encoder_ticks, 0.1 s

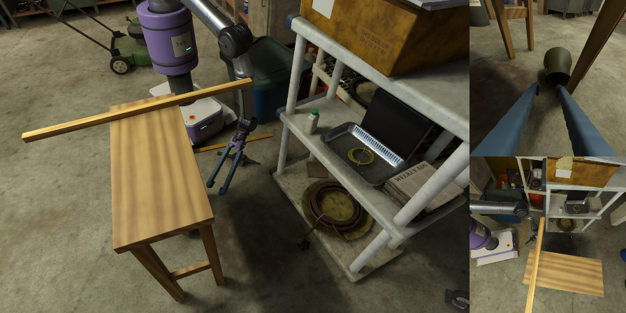R joints -4 106 70 85 -48 -7, 710 -263 133, 16 -73 -66, -97 -22 1, 59. Torso joints 10. Camera 1433 -682 1351, -52 40 -76, 65 76 -4
2008,3250,2842,3018,1500,1968,59,10

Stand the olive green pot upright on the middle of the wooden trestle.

2036,3271,2813,2975,1510,1972,59,10
